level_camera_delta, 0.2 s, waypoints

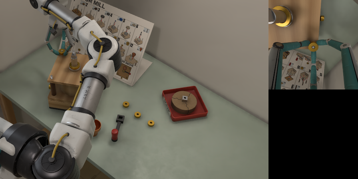R -229 1091 1193, 0 100 0, -80 0 60, 22, tips 0 -17 199, 15 8 199, -15 10 199. Camera 1272, 5 74 67, 100 -7 0

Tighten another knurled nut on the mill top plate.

R501499501500575500485t500511496i483491493m515488494
